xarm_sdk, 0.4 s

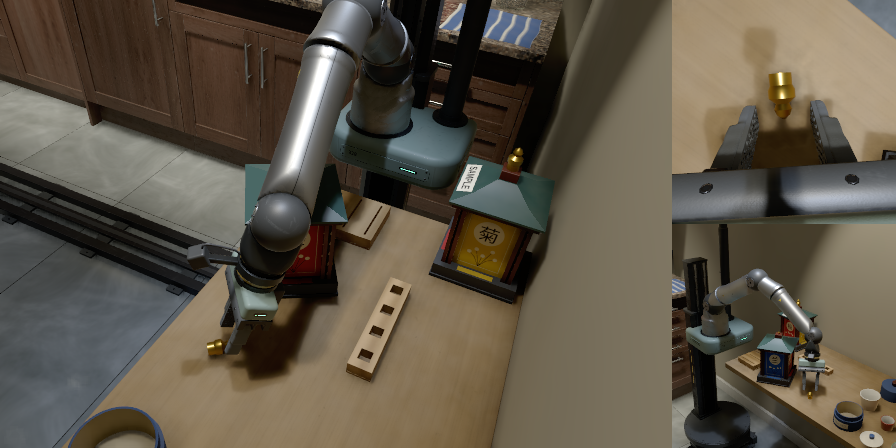R 726 21 38, 23 -25 -94, -74 -67 0, 42. Camera 1120 321 686, -71 -27 -65, -41 91 8
arm.set_servo_cartesian([725.7, 21.5, 37.8, -180.0, -19.7, -47.9])
arm.set_gripper_position(321)

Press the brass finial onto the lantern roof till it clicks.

arm.set_servo_cartesian([725.4, 24.0, 18.1, -180.0, -19.8, -47.8])
